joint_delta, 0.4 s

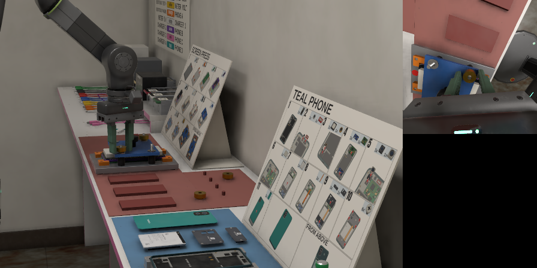R joints -6 30 102 0 48 75, 473 -21 66, 0 0 -100, -93 -37 0, 36. Torso joints 354. Base. Camera 207 -1673 498, 27 93 -23, 96 -28 1

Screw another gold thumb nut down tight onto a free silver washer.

R501481489500530494500 B500500500
